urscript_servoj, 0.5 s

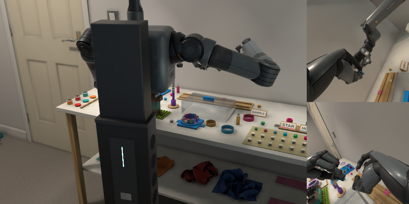R joints -1 71 1 108 131 -52 -4, 505 -258 233, -17 82 -55, 94 30 15, 10, tips 17 28 107, 26 65 109, 6 44 74, -13 40 66. L joints 34 18 -63 114 -7 -42 41, 469 -213 245, 44 -48 -76, -41 65 -64, 0, tips 16 -36 123, 24 -56 125, 6 -45 64, -14 -43 56. Torso joints 651. Base. Camera -1179 -463 725, 88 29 -38, 30 -95 -3
servoj([-0.0196, 1.2415, 0.0116, 1.8899, 2.2791, -0.9046, -0.0646]) # right
rq_move(229) # right
set_thumb([0.017, 0.028, 0.107]) # right
set_index([0.026, 0.065, 0.109]) # right
set_middle([0.006, 0.044, 0.074]) # right
set_ring([-0.013, 0.040, 0.066]) # right
servoj([0.6003, 0.3145, -1.1082, 1.9839, -0.1271, -0.7326, 0.7228]) # left
rq_move(255) # left
set_thumb([0.016, -0.036, 0.123]) # left
set_index([0.024, -0.056, 0.125]) # left
set_middle([0.006, -0.045, 0.064]) # left
set_ring([-0.014, -0.043, 0.056]) # left
set_torso([0.651])
set_base([0.000, 0.000, 0.0000])

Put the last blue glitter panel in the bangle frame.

servoj([0.1235, 1.2271, -0.1051, 1.7288, 2.1272, -1.0561, -0.3246]) # right
rq_move(228) # right
set_thumb([0.018, 0.028, 0.107]) # right
set_index([0.025, 0.065, 0.109]) # right
set_middle([0.006, 0.044, 0.075]) # right
set_ring([-0.013, 0.041, 0.066]) # right
servoj([0.7469, 0.4999, -1.2793, 2.1428, 0.2333, -0.7174, 0.5656]) # left
set_thumb([0.019, -0.047, 0.120]) # left
set_index([0.023, -0.046, 0.121]) # left
set_ring([-0.013, -0.043, 0.057]) # left
set_base([0.000, 0.000, 0.0005])
